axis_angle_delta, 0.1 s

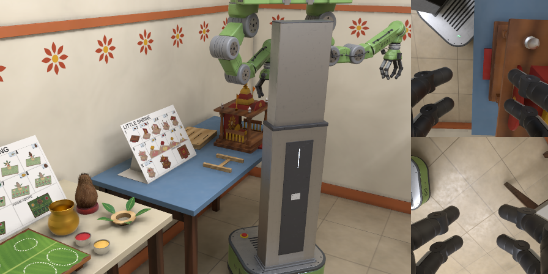R 155 -707 401, 0 0 -100, 9 -100 0, 40, tips 18 -28 147, 18 28 147, -18 27 147, -18 -27 147. L 235 -15 319, 1 0 -100, 72 69 1, 57, tips 18 37 147, 18 -36 147, -18 -36 146, -18 36 146. Base. Camera -1815 911 895, 90 -26 -34, -27 -96 0

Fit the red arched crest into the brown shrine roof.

right position: 0.0 0.0 0.0; rotation: 0.26 0.94 0.22 0.1; gripper: 4.0; thumb: 0.1 0.0 0.0; index: 0.0 0.0 0.0; middle: 0.0 0.0 0.0; ring: 0.0 0.0 0.0
left position: -5.0 -0.6 -0.5; rotation: 0.03 1.00 -0.03 0.7; gripper: 6.0; thumb: 0.0 0.1 0.0; index: 0.0 -0.2 0.0; middle: 0.0 -0.2 0.0; ring: 0.0 0.2 0.0
base: 0.0 0.0 0.0
